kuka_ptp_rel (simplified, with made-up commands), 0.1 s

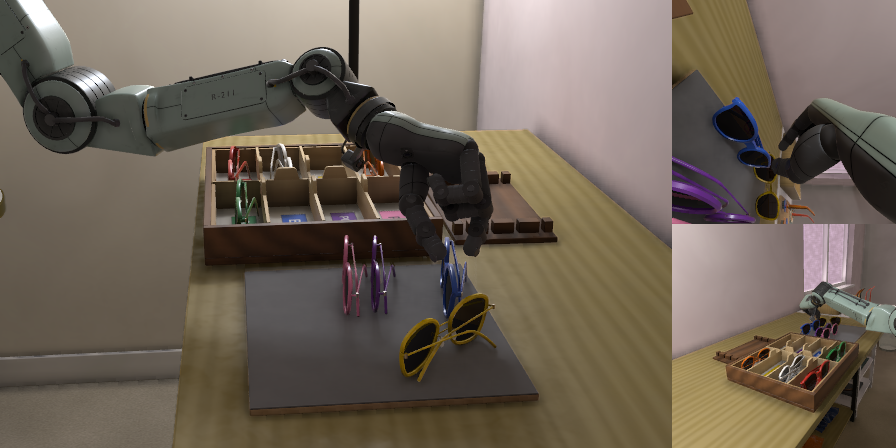R joints 21 26 79 -39 -50 -10, 708 -383 93, -3 -74 -68, 95 -23 20, 6, tips 19 38 149, 21 74 150, 8 53 89, -13 49 79. Torso joints 601. Base. Camera 426 -1301 467, 15 93 -35, 99 -16 0

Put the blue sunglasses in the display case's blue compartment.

PTP_REL {A1 0.16, A2 -0.16, A3 -0.64, A4 -0.06, A5 0.89, A6 0.25}
GRIP(0.0)
SET_thumb({thumb_x 0.0, thumb_y 1.3, thumb_z 0.0})
SET_index({index_x 0.0, index_y -1.4, index_z 0.0})
